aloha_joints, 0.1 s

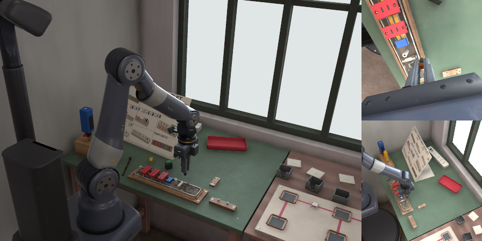R joints 24 23 105 0 52 -114, 391 -146 80, 0 0 -100, 100 -1 0, 11. Torso joints 484. Base. Camera -666 -685 882, 79 42 -45, 48 -87 3
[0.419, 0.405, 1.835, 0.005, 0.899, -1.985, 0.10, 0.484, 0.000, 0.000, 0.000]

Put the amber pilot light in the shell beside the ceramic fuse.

[0.500, 0.366, 1.905, -0.003, 0.873, -2.062, 0.07, 0.484, 0.000, 0.000, 0.000]
